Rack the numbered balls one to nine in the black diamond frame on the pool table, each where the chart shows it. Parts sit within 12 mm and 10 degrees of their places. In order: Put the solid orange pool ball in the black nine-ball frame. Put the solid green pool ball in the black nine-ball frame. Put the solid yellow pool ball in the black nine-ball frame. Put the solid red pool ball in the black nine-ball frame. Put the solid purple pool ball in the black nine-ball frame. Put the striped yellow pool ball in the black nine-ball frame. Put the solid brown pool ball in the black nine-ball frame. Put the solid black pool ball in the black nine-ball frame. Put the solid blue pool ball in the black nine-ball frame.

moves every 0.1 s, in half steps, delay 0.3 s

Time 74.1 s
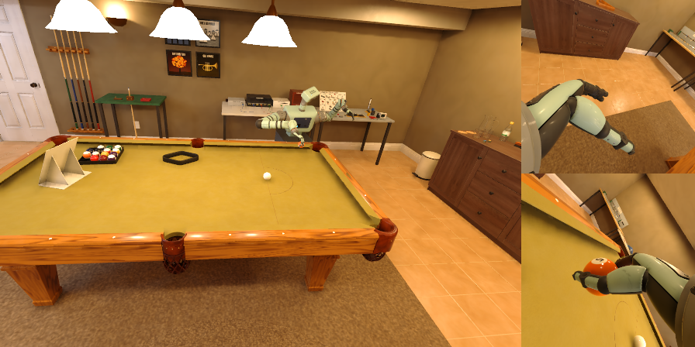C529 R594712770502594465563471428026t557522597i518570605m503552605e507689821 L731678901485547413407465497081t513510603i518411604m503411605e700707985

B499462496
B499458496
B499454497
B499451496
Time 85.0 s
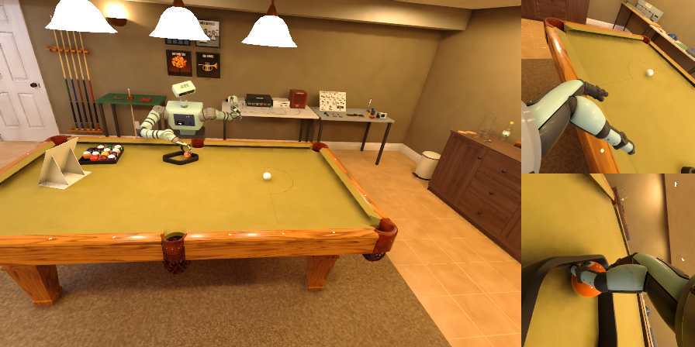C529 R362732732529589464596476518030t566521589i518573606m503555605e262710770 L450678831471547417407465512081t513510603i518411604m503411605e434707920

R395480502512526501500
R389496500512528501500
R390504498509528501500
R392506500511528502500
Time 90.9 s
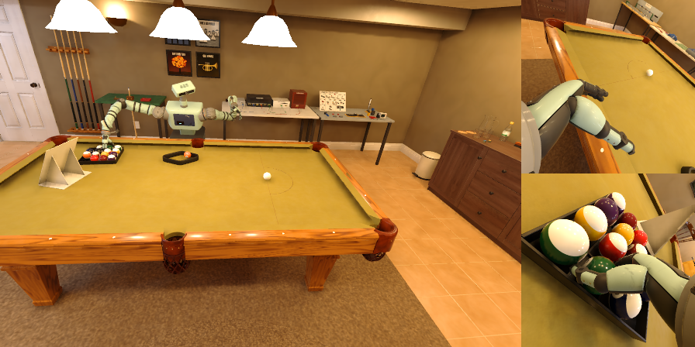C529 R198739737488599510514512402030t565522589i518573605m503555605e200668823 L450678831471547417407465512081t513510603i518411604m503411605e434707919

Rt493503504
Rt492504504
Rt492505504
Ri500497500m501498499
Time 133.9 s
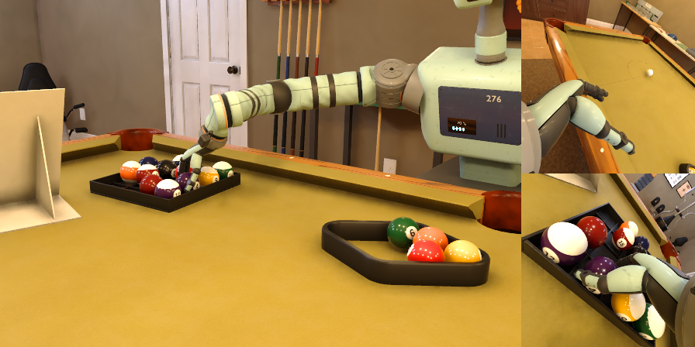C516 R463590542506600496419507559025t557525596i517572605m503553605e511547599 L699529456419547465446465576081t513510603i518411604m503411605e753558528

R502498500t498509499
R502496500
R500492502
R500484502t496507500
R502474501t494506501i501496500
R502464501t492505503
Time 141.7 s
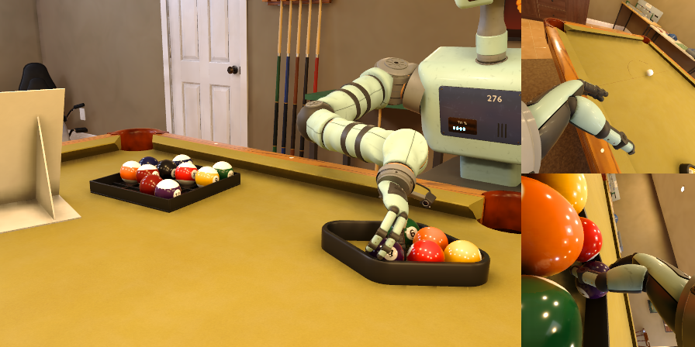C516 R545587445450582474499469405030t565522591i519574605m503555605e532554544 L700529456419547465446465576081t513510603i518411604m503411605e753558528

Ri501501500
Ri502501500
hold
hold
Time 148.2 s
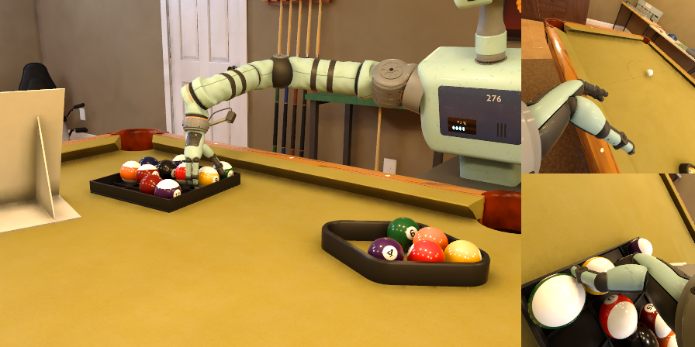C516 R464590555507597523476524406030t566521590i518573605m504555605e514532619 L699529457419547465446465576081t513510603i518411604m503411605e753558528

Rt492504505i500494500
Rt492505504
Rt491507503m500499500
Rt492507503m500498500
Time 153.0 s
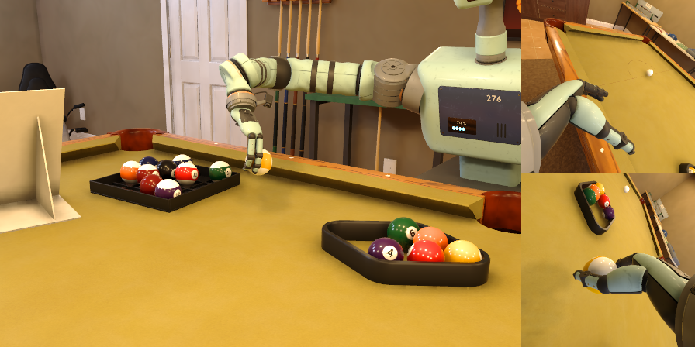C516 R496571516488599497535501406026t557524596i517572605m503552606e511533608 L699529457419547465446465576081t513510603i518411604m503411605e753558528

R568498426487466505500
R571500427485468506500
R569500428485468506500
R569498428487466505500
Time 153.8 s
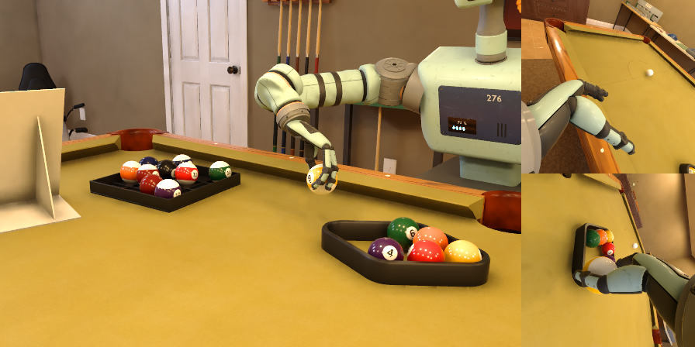C516 R524571483487595472575491434026t557524596i517572605m503552606e513544578 L700529456419547465446465576081t513510603i518411604m503411605e753558528

R567502430485468506500e542504420
R566506435487468505500
R555514448491476504500
R540522462493486504500
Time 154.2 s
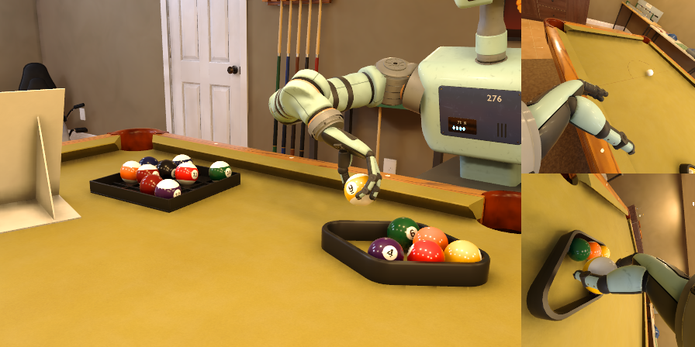C516 R542570464492590458591489460026t557524596i517572605m503552606e520548560 L700529456419547465446465576081t513510603i518411604m503411605e753558528

R521516483495492503500
R506506499498498500500
hold
hold
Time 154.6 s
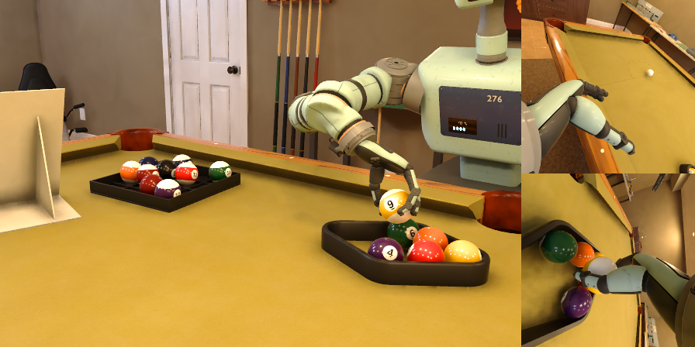C516 R554573450498587451597491478026t557524596i517572605m503552606e529549546 L700529456419547465446465576081t513510603i518411604m503411605e753558528

hold
hold
R497500505
hold
hold
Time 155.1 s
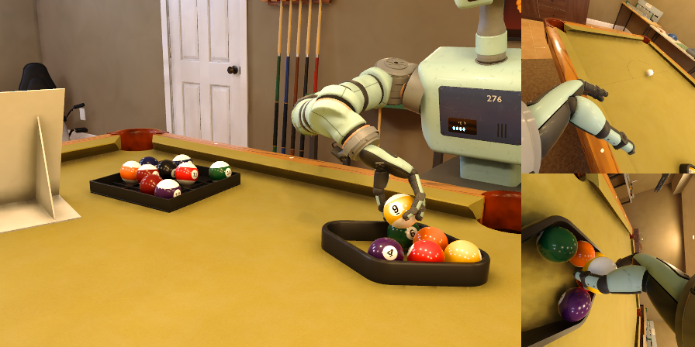C516 R555574450498587450597491479026t557524596i517572605m503552606e530550546 L700529456419547465446465576081t513510603i518411604m503411605e753558528

R499498504
hold
hold
R499536504501500498500
R499568504502500493500
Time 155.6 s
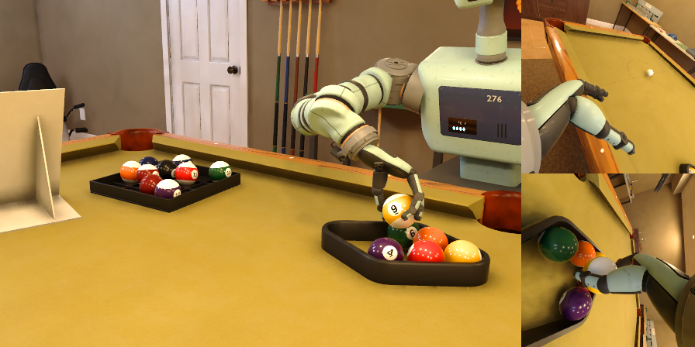C516 R555574450498587450597491479026t557524596i517572605m503552606e530550546 L700529456419547465446465576081t513510603i518411604m503411605e753558528

R501558504
R501530504
R501518504
R501518504t499507499i500498500
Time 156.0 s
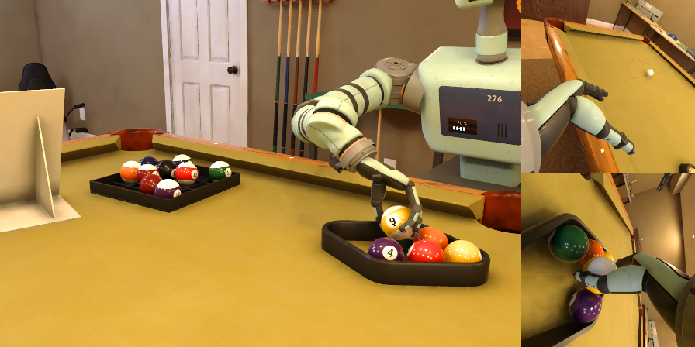C516 R555581450500587451597489479026t557524596i517572605m503552606e531555546 L700529456419547465446465576081t513510603i518411604m503411605e753558528

R502518501
R500516502t500507498
Rt498505499
Rt497504501
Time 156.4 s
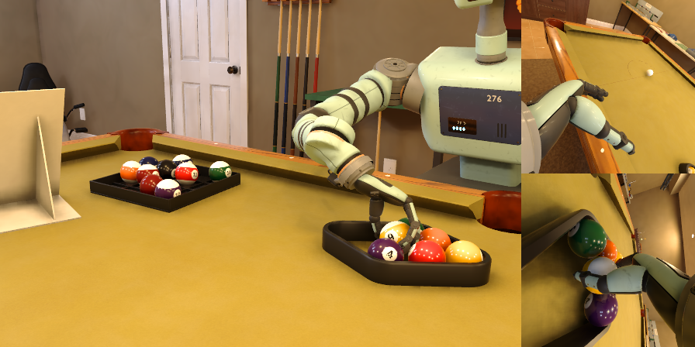C516 R555587451500587451597488479026t557523596i517572605m503552606e532558547 L700529456419547465446465576081t513510603i518411604m503411605e753558528

Rt495502502
hold
Rt505496497i501501500m500503500
Rt505496497i502501501
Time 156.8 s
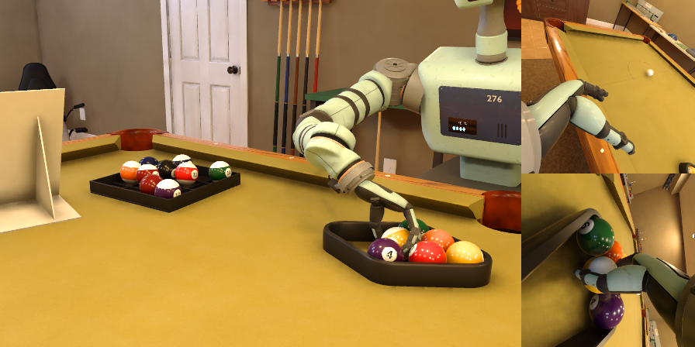C516 R555589450500587451597488479024t559525595i517572605m503552606e532559547 L700529456419547465446465576081t513510603i518411604m503411605e753558528

Rt505496497
R500502502t504496497
Rt502499498i499500500
Rt502501498
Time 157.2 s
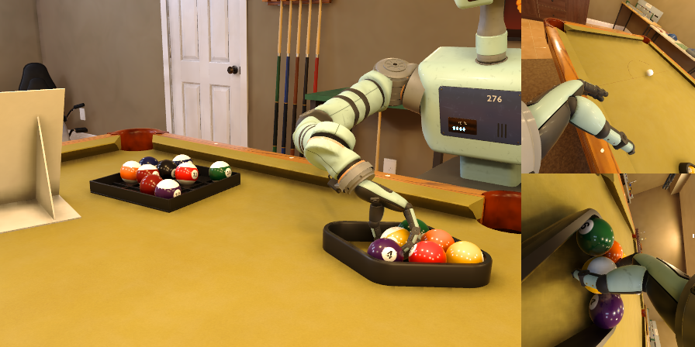C516 R555589450500587451597488479028t560522594i517573605m503553606e532559547 L700529456419547465446465576081t513510603i518411604m503411605e753558528

Rt502502498
Rm500501499
Rt502501499m500501500
hold
Rm500500501
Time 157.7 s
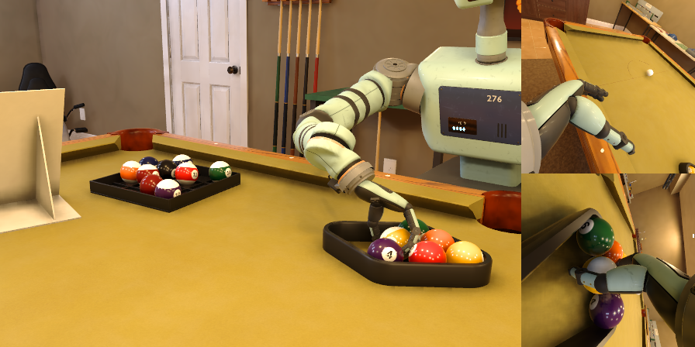C516 R555589450500587451597488479032t565520590i518573606m503555606e532559546 L700529456419547465446465576081t513510603i518411604m503411605e753558528

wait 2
R502480508
R501458514i500501499
R494440518500504498500
R483430523501510498500t499501500i500500499m500500499e472458519
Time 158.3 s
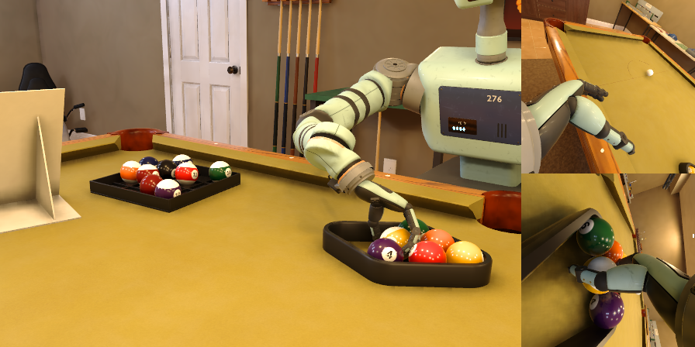C516 R555589451500587451597488479031t567521589i518573606m503555606e532559546 L700529456419547465446465576081t513510603i518411604m503411605e753558528

R461438534501518494500i500499500e461462536
R440456543502528491500m500501499
R428476550502532489500m500501500
R424492553502532489500
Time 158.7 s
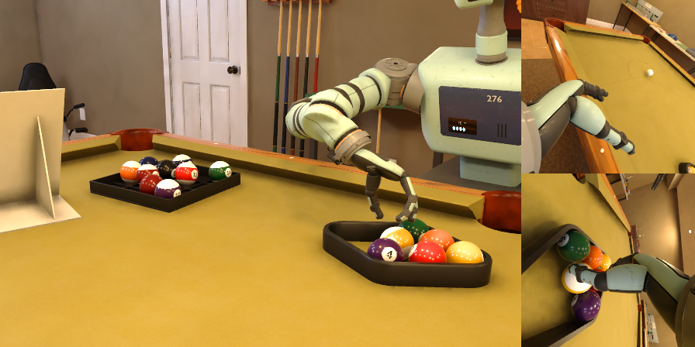C516 R553576454499587451596487475031t567521589i518574605m503555606e527553550 L700529456419547465446465576081t513510603i518411604m503411605e753558528

R422500554502532489500
R422502554502532491500
R422502554502534491500
R423502556502534489500
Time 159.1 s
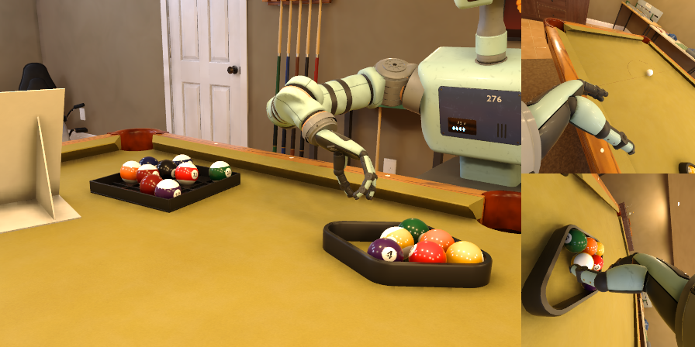C516 R538570464494588453587481454030t566522589i518573605m503556605e518550564 L700529456419547465446465576081t513510603i518411604m503411605e753558528

R425504555502532491500
R424504553502532491500e487482559
R425504555502532491500
R425502555502534491500
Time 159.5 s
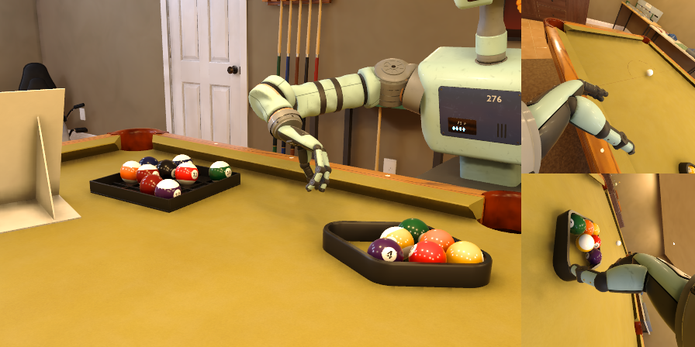C516 R518570478488589457568475431030t566522589i518573605m503556605e513550580 L700529456419547465446465576081t513510603i518411604m503411605e753558528

R425502555502534491500
R427504555502532491500
R427502555502532491500
R427502555502534491500
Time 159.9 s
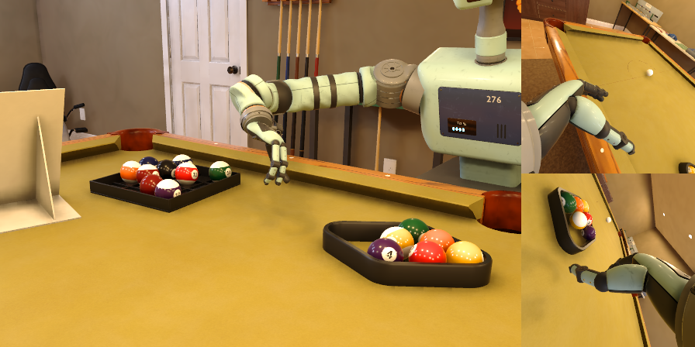C516 R501571489484591462546472416030t566522589i518573605m503556605e511547594 L700529456419547465446465576081t513510603i518411604m503411605e753558528

R429504554502534491500
R429504556502534491500
R429504556502534491500e501476522
R429502554502532491500
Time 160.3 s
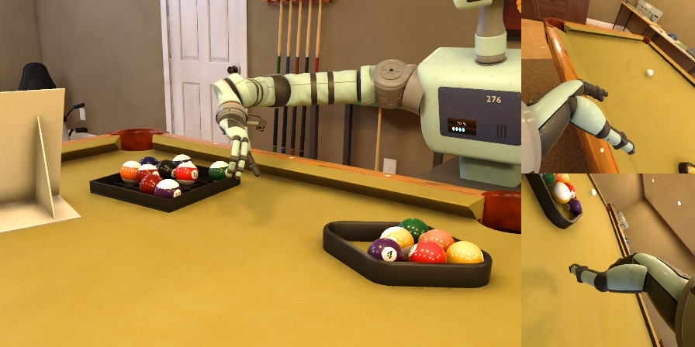C516 R485571502482593467521471407030t566522589i518573605m503556605e511544604 L700529456419547465446465576081t513510603i518411604m503411605e753558528

R429500554502532491500
R431502554504534491500
R433504553504534491500
R431502554502534491500
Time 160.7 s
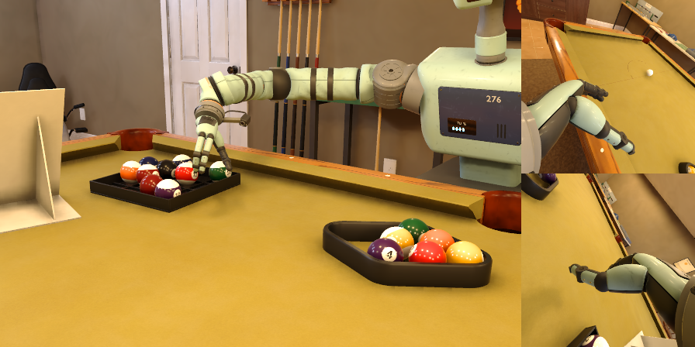C516 R470572512481594472498472404030t566522589i518573605m503556605e512540611 L700529457419547465446465576081t513510603i518411604m503411605e753558528

R431502556502534491500
R433504553502534493500
R434510551502532493500
R436516550502532493500
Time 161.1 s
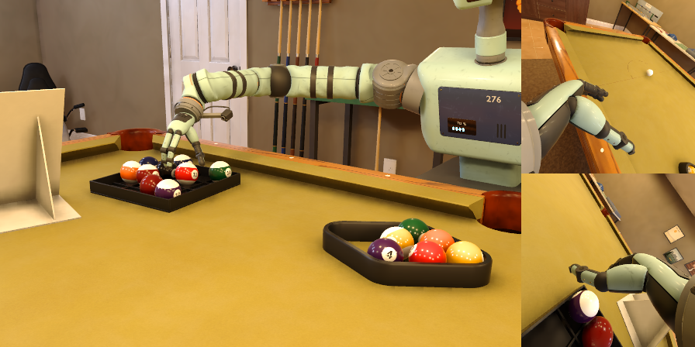C516 R452572526483596480468475409030t566522589i518573605m503556605e512538613 L699529457419547465446465576081t513510603i518411604m503411605e753558528

R450528541501524496500
R467536526501514498500
R482526512502508500500
R497510503
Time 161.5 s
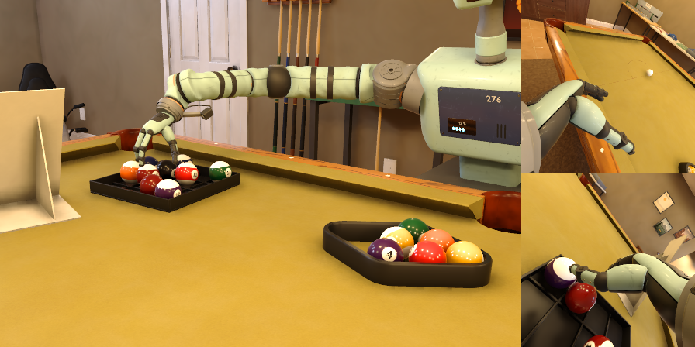C516 R438575538485598485446479419030t566522589i518573605m503556605e512538611 L699529457419547465446465576081t513510603i518411604m503411605e753558528

hold
R502500501500500500500
hold
hold
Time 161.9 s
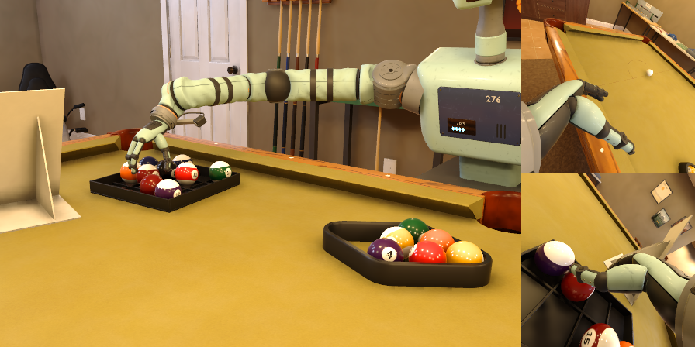C516 R434579540485598486442480421030t566522589i518573605m503556605e512540609 L699529457419547465446465576081t513510603i518411604m503411605e753558528

hold
hold
R504500501
R504500499
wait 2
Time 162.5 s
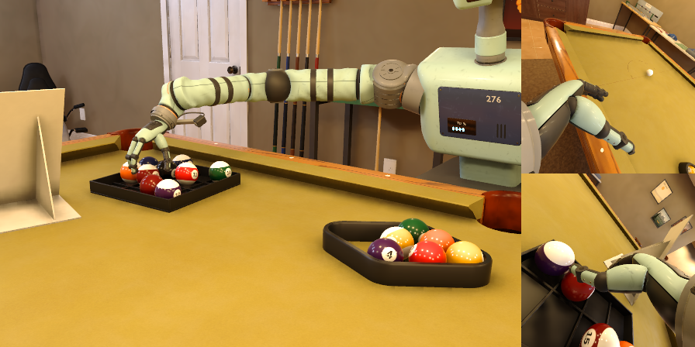C516 R434579540486598486442480421030t566522589i518573605m503556605e512540609 L699529457419547465446465576081t513510603i518411604m503411605e753558528

hold
R504520499508504500500
R503540497516510498500e497496478
R503540497512508497500
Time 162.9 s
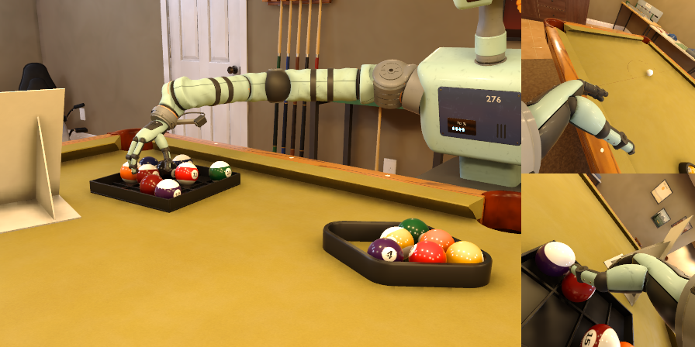C516 R435579540485598486442480421030t566522589i518573605m503556605e512540609 L699529457419547465446465576081t513510603i518411604m503411605e753558528

R504530499
R504522501
R502516501
R504514501
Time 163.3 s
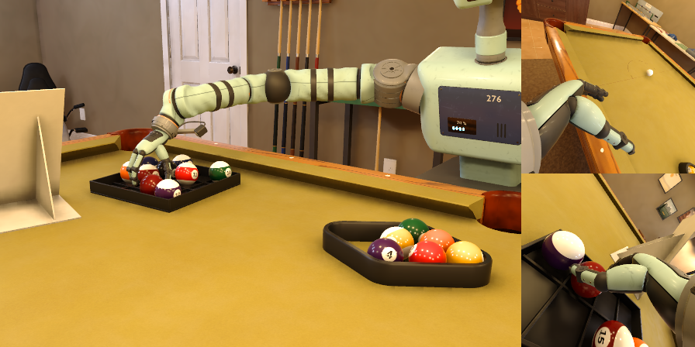C516 R435586539487599494438487423030t566522589i518573605m503556605e511541606 L699529456419547465446465576081t513510603i518411604m503411605e753558528

R506512501
R504508499
R502502500
hold
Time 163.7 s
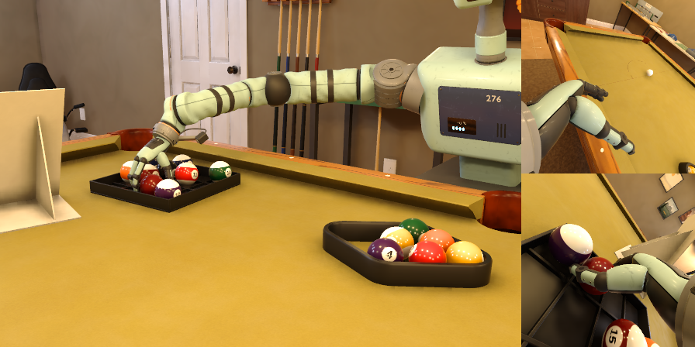C516 R436590539487599494438487423030t566522589i518573605m503556605e511542606 L699529457419547465446465576081t513510603i518411604m503411605e753558528

hold
hold
Rt492504505i500495500m500497500
hold
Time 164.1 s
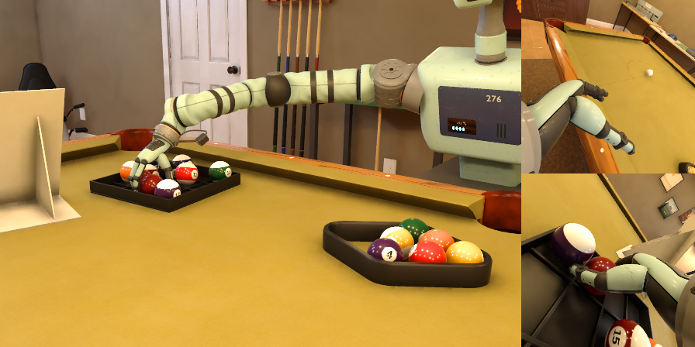C516 R436590539487599494438487423030t566522589i518573605m503556605e511543606 L699529457419547465446465576081t513510603i518411604m503411605e753558528

Rt492504505m500497500
Rt492504504i500497500
Rt492506504i500496501m500498500
Rt491506503m500496499
Rt491506503m500495498
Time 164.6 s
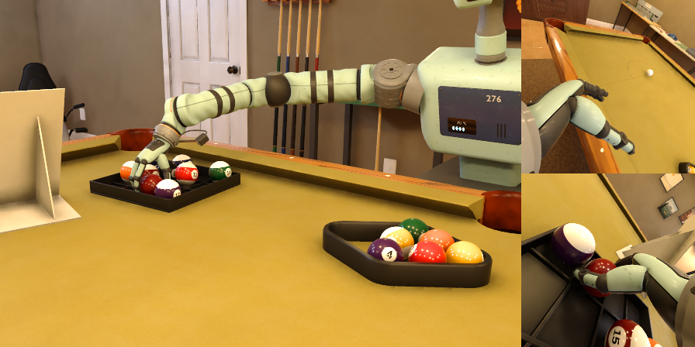C516 R436590539487599494438487423025t560524594i518569605m503554606e511543606 L699529457419547465446465576081t513510603i518411604m503411605e753558528

Ri501494500m501494498
Rt495507501i501495500m501495498
hold
hold
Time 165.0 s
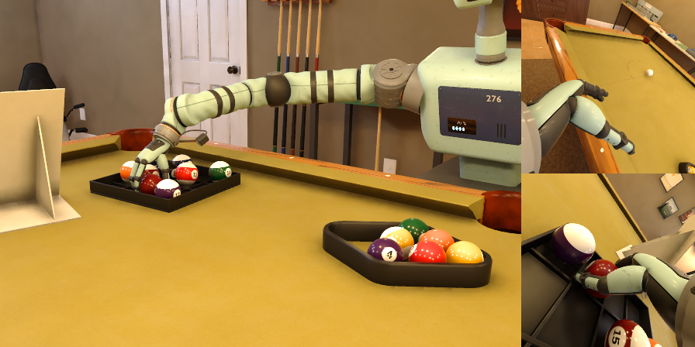C516 R436590539487599494438487423027t555522597i517570606m503554606e511543606 L699529457419547465446465576081t513510603i518411604m503411605e753558528

R502484501
R502466501
R504446501500498502500
R511430495500496502500
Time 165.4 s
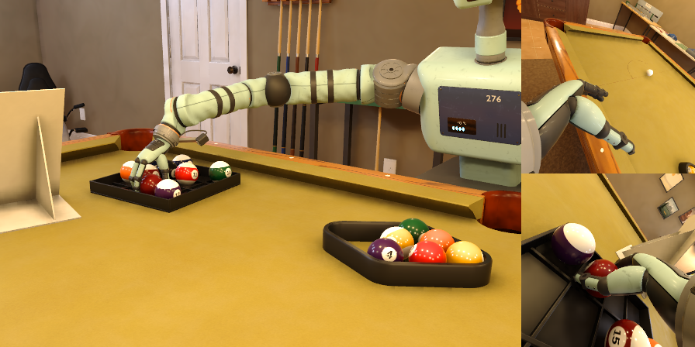C516 R436590539487599495438487423028t555522597i518570606m503554606e511543606 L699529457419547465446465576081t513510603i518411604m503411605e753558528

R533430476499490506500
R557442455499482513500
R573464443499478515500
R583484437499478513500
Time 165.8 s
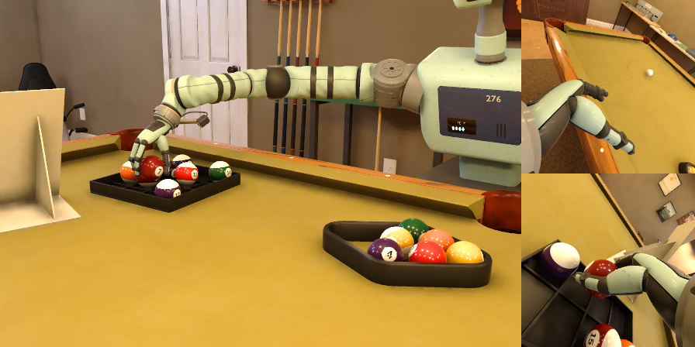C516 R437577538485599494440486421028t555522597i518570606m503554606e511538608 L699528457419547465446465576081t513510603i518411604m503411605e753558528

R587496434499478513500
R587500434499478513500e498496492
R587502434499478513500e496500484
R587500434499478515500e494508477
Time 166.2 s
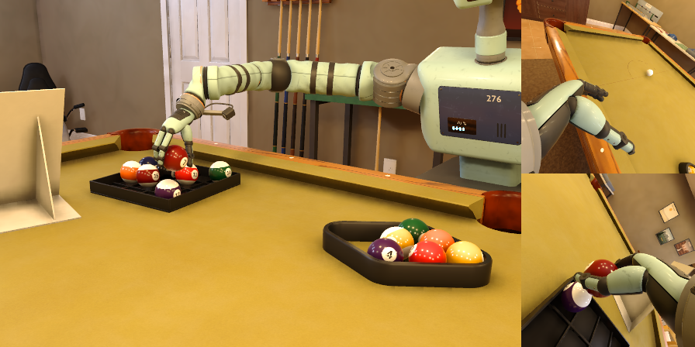C516 R453571524475596491455480413028t555522597i518570606m503554606e512534611 L699529457419547465446465576081t513510603i518411604m503411605e753558528

R585500436499478515500e495510472
R585498436499478513500e494510466
R587498436499478513500
R587502434501478512500
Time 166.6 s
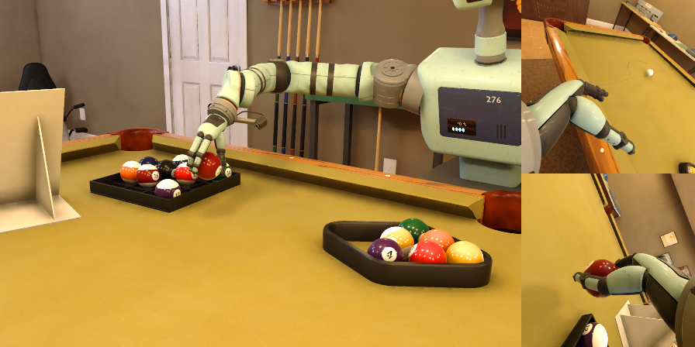C516 R472571509466593486472476407028t555522597i518570606m503554606e512534609 L699529456419547465446465576081t513510603i518411604m503411605e753558528

R585498434501478512500
R585500436501478512500
R585500436501480512500
R583500437501480512500
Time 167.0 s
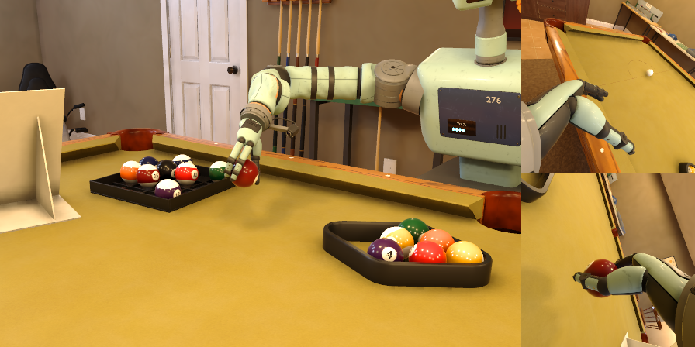C516 R490570494460589481491475404028t555522597i518570606m503554606e510537600 L699529456419547465446465576081t513510603i518411604m503411605e753558528

R585498436501478512500
R586500438501480514500
R584500439501480514500e519504425
R584500439501480512500e523500426
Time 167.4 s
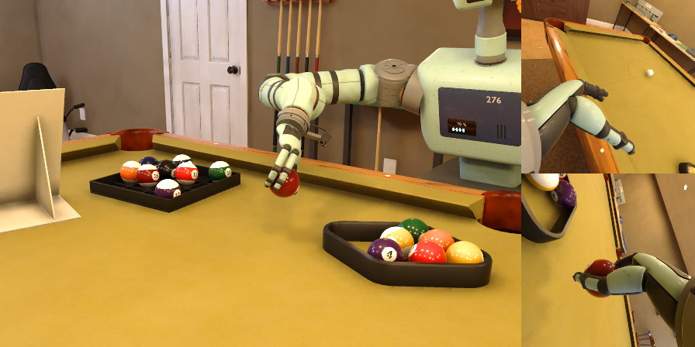C516 R508570479455586475508476403028t556522597i518570606m503554606e511542587 L700529456419547465446465576081t513510603i518411604m503411605e753558528

R582502439500480510500
R579508442502480510500
R563518454502484510500
R546524468499490506500
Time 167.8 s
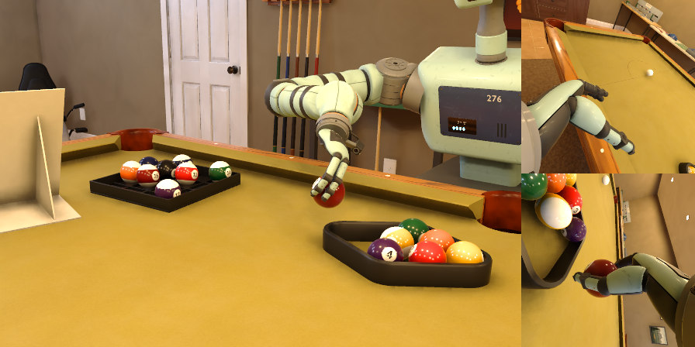C516 R527570464450581469525479406028t556522597i518570606m503554606e515544571 L700529456419547465446465576081t513510603i518411604m503411605e753558528

R525516486
hold
hold
hold
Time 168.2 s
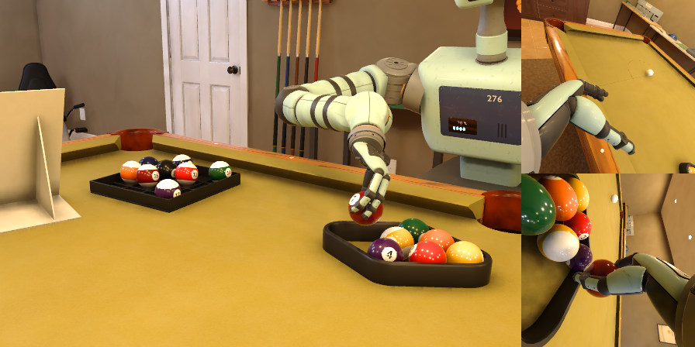C516 R540574455449578465536482408028t556522597i518570606m503554606e521547558 L700529456419547465446465576081t513510603i518411604m503411605e753558528

hold
hold
R499500502
R497502505
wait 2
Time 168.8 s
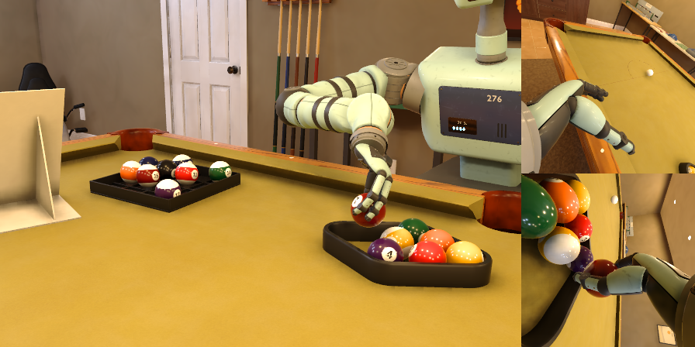C516 R540574454449578465536482408028t556522597i518570606m503554606e521547557 L700529456419547465446465576081t513510603i518411604m503411605e753558528

hold
R501534504503504503500
R501562504505508505500
R501552504503506503500
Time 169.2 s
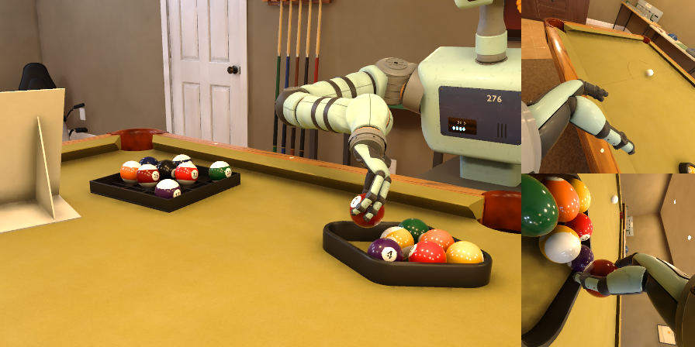C516 R539574455449578465536482408028t556522597i518570606m503554606e521547558 L700529456419547465446465576081t513510603i518411604m503411605e753558528

R501530504
R501520504
R501516504
R501510504
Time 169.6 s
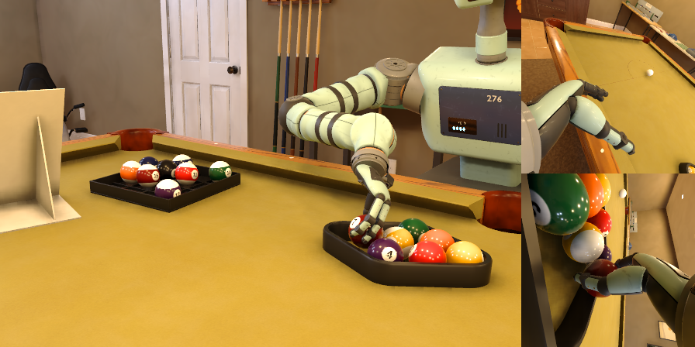C516 R539584455446578469533485407028t556522597i518570606m503554606e523553557 L700529456419547465446465576081t513510603i518411604m503411605e753558528

R500504502
hold
hold
Rt505495497i500503500m500502500
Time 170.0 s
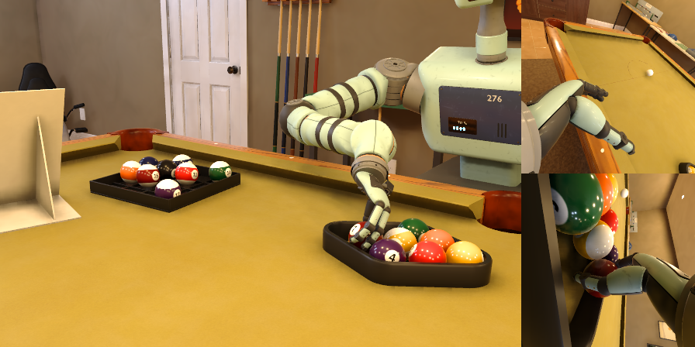C516 R540587455446578468533485407027t556522597i518570606m503554606e523555557 L700529456419547465446465576081t513510603i518411604m503411605e753558528

Ri500505500m500503500
Rt505495497i500506500
Rt505495497m500504501
Rt505500497i500499500
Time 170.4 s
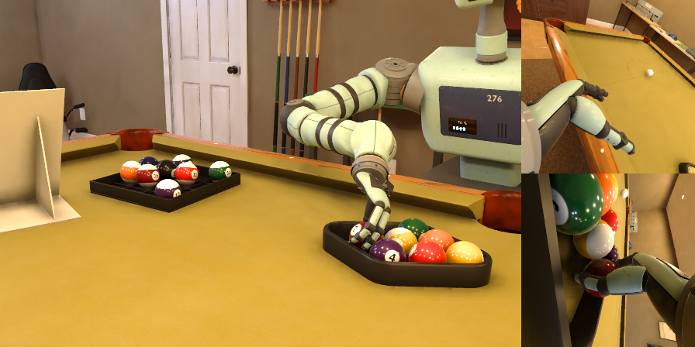C516 R540587455446578468533485407030t558519596i518571606m503553605e523555557 L700529456419547465446465576081t513510603i518411604m503411605e753558528

Rt505502497i500497500m500502501
Rt504503497m500499501
Rt504503497i500498500m500497501
Rt504502496
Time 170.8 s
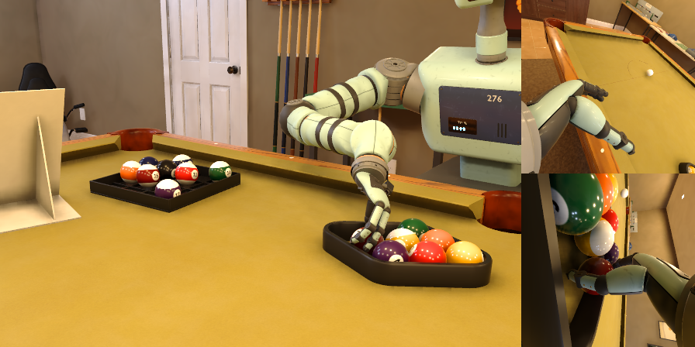C516 R540587455446578468533485407038t564515592i518575606m503556605e523555557 L700529456419547465446465576081t513510603i518411604m503411605e753558528

R499504502m500496500
Rm500497499
Rt501500500m499499499
R499500502m499502499
